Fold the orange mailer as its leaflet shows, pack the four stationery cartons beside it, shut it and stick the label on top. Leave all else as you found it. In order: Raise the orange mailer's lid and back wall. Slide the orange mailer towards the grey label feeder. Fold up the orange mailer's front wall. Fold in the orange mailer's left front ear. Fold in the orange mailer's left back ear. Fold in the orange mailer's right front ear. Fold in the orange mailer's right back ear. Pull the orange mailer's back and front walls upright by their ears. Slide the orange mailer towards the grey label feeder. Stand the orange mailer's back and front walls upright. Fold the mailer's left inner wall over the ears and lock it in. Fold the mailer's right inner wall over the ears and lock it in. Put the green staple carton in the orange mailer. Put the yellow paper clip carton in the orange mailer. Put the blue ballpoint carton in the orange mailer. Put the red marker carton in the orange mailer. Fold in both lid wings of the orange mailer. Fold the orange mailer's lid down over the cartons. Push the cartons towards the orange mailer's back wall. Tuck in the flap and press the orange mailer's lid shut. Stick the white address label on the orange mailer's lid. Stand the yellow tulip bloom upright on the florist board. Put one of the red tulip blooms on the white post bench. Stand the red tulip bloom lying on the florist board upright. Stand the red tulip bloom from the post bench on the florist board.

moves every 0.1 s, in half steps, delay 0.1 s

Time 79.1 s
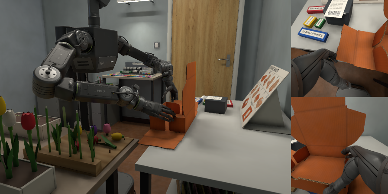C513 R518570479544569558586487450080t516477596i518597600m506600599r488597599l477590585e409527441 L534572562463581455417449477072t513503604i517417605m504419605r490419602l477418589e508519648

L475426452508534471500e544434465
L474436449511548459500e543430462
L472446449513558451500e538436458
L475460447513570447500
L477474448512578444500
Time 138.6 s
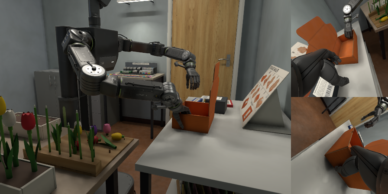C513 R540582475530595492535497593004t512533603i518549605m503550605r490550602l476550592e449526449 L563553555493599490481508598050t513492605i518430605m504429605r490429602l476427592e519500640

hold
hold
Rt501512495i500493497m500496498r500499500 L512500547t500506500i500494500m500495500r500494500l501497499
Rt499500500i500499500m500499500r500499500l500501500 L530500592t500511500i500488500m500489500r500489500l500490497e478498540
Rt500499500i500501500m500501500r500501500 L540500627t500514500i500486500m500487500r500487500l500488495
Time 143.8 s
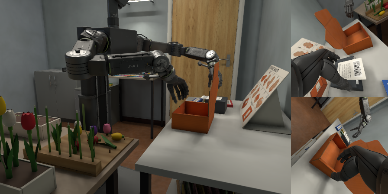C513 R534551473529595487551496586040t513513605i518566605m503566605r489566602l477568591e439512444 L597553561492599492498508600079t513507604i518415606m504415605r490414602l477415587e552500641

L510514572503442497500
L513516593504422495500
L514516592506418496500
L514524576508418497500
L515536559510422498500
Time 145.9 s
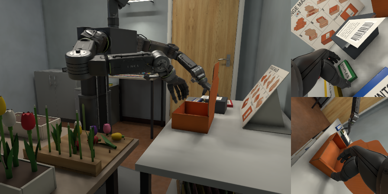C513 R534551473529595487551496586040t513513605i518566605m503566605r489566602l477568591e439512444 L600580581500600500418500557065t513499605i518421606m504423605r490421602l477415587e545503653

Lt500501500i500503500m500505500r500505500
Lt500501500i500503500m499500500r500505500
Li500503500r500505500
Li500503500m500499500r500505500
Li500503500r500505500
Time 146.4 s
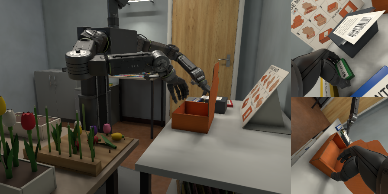C513 R534551473529595487551496586040t513513605i518566605m503566605r489566602l477568591e439512444 L600583581500600500417500556060t513499604i517426606m503426605r490429602l477414587e546505652

Lt500496500i500499500m500501500r499500500l500501501
Lt500490500i500502500m500503500r500499500
Lt500485500i500506500m500504500
Lt500485500i500508500m500505500
Lt501485500i500510500m500507500r500501500
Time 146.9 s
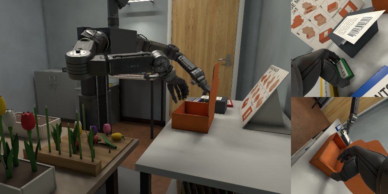C513 R534551473529595487551496586040t513513605i518566605m503566605r489566602l477568591e439512444 L600583581500600500417500556057t513495605i518426606m503426605r490431602l477415587e546505652

Lm500507499
hold
L497494501
L500472500
L501446498500502500500
L501428498
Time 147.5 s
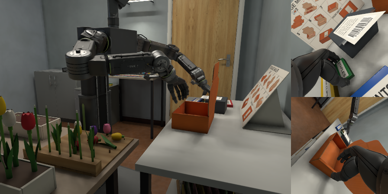C513 R534551473529595487551496586040t513513605i518566605m503566605r489566602l477568591e439512444 L600583581500600500417500556056t513496605i518427606m503427605r490432602l477415587e545504652

L500420500
L497420501
L495418498500504500500
L475414482501524498500
L453410464502548496500
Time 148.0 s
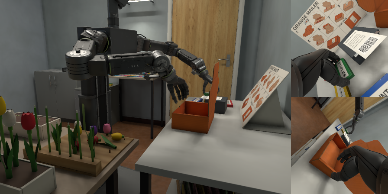C513 R534551473529595487551496586040t513513605i518566605m503566605r489566602l477568591e439512444 L601565581500600500418500557056t513496605i518427606m503427605r490432602l477415587e544498656

L431424434502562495500e507472494
L420446410503566497500
L418470394504562500500
L419484386504558502500
L423494383504556502500
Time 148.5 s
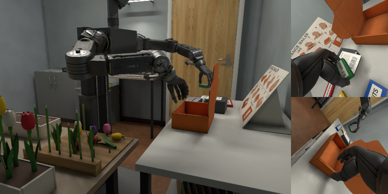C513 R534551473529595487551496586040t513513605i518566605m503566605r489566602l477568591e439512444 L587551567503600502448500585056t513496605i518427606m503427605r490432602l477415587e546493654

L427500383503556503500
L430504382501556503500
L435506380501556503500e539508391
L438510379498558504500e533512386
L440516378498560504500e525522380
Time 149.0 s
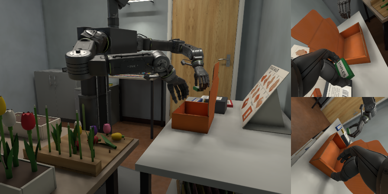C513 R534551473529595487551496586040t513513605i518566605m503566605r489566602l477568591e439512444 L573551543502600503484497599056t513496605i518427606m503427605r490432602l477415587e555495635

L446524380496564505500e515534371
L451540389494564504500e504546371
L456572426494546504500
L461606470
L474624499
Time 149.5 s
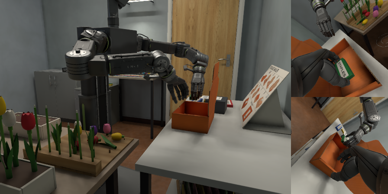C513 R534551473529595487551496586040t513513605i518566605m503566605r489566602l477568591e439512444 L560559515500600501534499594056t513496605i518427606m503427605r490432602l477415587e558502609

L485622509498502499500
L495590507t499485499e486544487
L498552504
L499522502
hold
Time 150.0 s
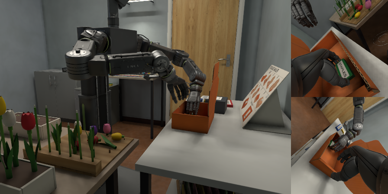C513 R534551473529595487551496586040t513513605i518566605m503566605r489566602l477568591e439512444 L557581515500600500537500593056t512496605i518427606m503427605r490432602l477415587e555514605

hold
hold
Lt502485500
hold
hold
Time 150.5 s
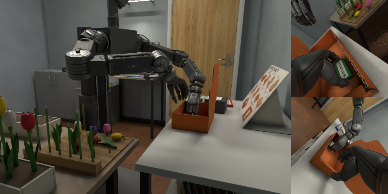C513 R534551473529595487551496586040t513513605i518566605m503566605r489566602l477568591e439512444 L557582515500600500537500593056t512496605i518427606m503427605r490432602l477415587e555515605

hold
L501498503
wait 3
Lt500492500i500504500m500503500
Lt500501500i500501500m500501500
Li500499500m500499500r500499500l500499500
Lt500501500i500498500m500498500r500498500l500499499
Lt500501500i500497500m500497500r500497500
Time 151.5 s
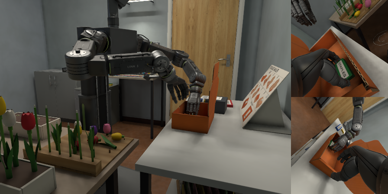C513 R534551473529595487551496586040t513513605i518566605m503566605r489566602l477568591e439512444 L558582515500600500537500593059t513498605i518426606m503427605r490432602l477414587e555515605

Lt500502500i500497500m500497500r500496500
Lt500508500i500491500m500490500r500487500l499497498
Lt500507500r500487500l499496498
Lr500489500
hold
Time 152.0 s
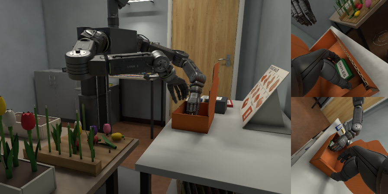C513 R534551473529595487551496586040t513513605i518566605m503566605r489566602l477568591e439512444 L558582515500600500537500593076t513505605i518417606m503417605r490419603l477415587e555515605

L499496502i500499500
L500492500
L504474500
L510448498l500501501
L518416495l500502501
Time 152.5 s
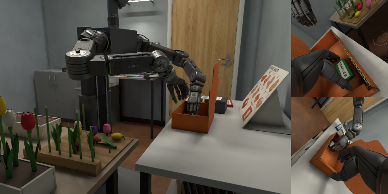C513 R534551473529595487551496586040t513513605i518566605m503566605r489566602l477568591e439512444 L558581515500600500537500593079t513506605i518415606m503415605r490415603l476412586e555514605

L526386490l500503501
L531386514500486500500e515440526
L531404559496460500500l500501501e512438582
L533430600493436501500e502442630
L536446621490422502500
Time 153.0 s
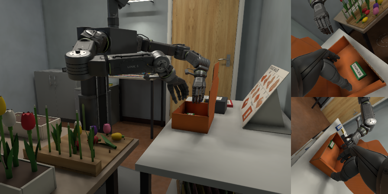C513 R534551473529595488551496586040t513513605i518566605m503566605r489566602l477568591e439512444 L564560517500600499528500596079t513506605i518415606m503415605r490415603l477415587e558503611

L543460626491414505500
L546474623493408506500
L553486617493406506500
L559496614496404505500l500499500
L566506612498404504500
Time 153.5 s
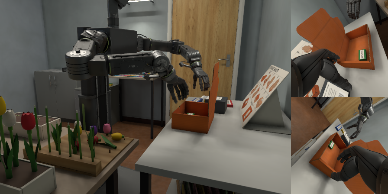C513 R534551473529595487551496586040t513513605i518566605m503566605r489566602l477568591e439512444 L572552541500600494471506595079t513506605i518415606m503415605r490415603l477416588e553496641

L569518611498402504500
L572528608500402504500
L571534606501402503500e487506520
L569538602503404503500
L565540596503404503500
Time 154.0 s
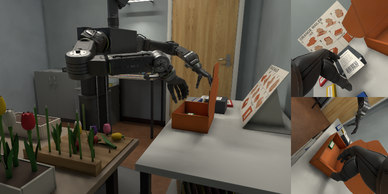C513 R534551473529595487551496586040t513513605i518566605m503566605r489566602l477568591e439512444 L589555568502600492411505545079t513506605i518415606m503415605r490415603l477416588e546498653

L561544590505404504500
L555546583505404504500
L547546573507404505500e524518456
L538544563506404507500e531502444
L530544550506404507500e543472423
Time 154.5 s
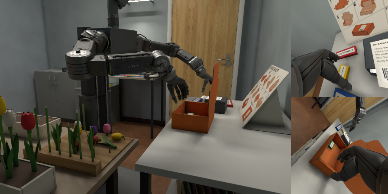C513 R534551473529595487551496586040t513513605i518566605m503566605r489566602l477568591e439512444 L602565587503600496403501474079t513506605i518415606m503415605r490415603l477416588e547501650

L525542544507402505500e550448402
L520536535505420502500e545448404
L512532523506450501500e527464429
L506524511e517488453
L500514504502494501500e506494476
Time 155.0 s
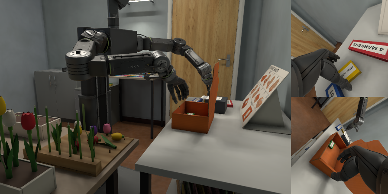C513 R535551473529595487551496586040t513513605i518566605m503566605r489566602l477568591e439512444 L608574596500600499437499422079t513506605i518415606m503415605r490415603l477416588e555494634

L499506502
hold
hold
hold
hold
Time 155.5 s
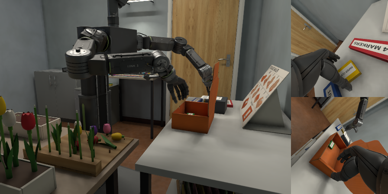C513 R534551473529595487551496586040t513513605i518566605m503566605r489566602l477568591e439511445 L608576597500600500439500421079t513506605i518415606m503415605r490415603l477416588e556493631

hold
L496498498
hold
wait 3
Re503510499 L497512501t500496500i500503500m500505500r500504500l500505502
L496524500
